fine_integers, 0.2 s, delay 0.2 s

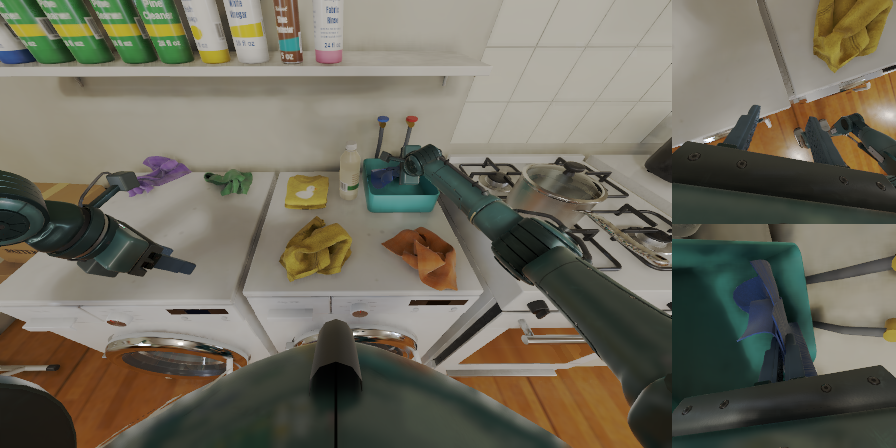R 781 -218 951, 80 1 -61, 61 -2 80, 5. L 355 295 1022, 35 -22 -91, -51 -86 1, 60. Base. Head 0 45. Camera 111 0 1358, 71 0 -71, 0 -100 0
78075,-21831,95107,16847,16669,8462,454,35485,29489,102161,28512,-7694,6192,5954,0,0,0,-4,7844

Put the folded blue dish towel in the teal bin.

77413,-22049,94287,17022,16843,8282,165,35488,29494,102157,28511,-7693,6192,5954,-2,-7,0,1,7843
